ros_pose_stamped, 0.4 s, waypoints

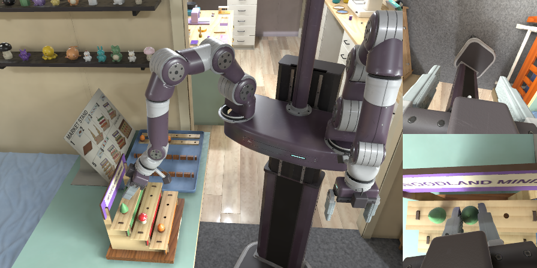R 417 -434 199, 32 -46 -83, -82 -57 0, 28. L 270 252 313, 0 0 -100, 43 -90 0, 94. Base. Camera 999 246 1054, -69 -43 -59, -51 86 -4
right_pose: {position: {x: 0.4174, y: -0.4341, z: 0.1986}, orientation: {x: 0.846, y: -0.446, z: 0.260, w: 0.135}}
right_gripper: {position: 0.0278}
left_pose: {position: {x: 0.2696, y: 0.2517, z: 0.3125}, orientation: {x: -0.975, y: -0.222, z: 0.001, w: 0.002}}
left_gripper: {position: 0.0940}
base: {forward: 0.0000, left: 0.0000, turn_left: 0.000}

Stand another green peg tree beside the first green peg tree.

right_pose: {position: {x: 0.4159, y: -0.4337, z: 0.1956}, orientation: {x: 0.848, y: -0.441, z: 0.259, w: 0.137}}
right_gripper: {position: 0.0008}
left_pose: {position: {x: 0.2687, y: 0.2522, z: 0.3125}, orientation: {x: -0.975, y: -0.222, z: 0.001, w: 0.002}}
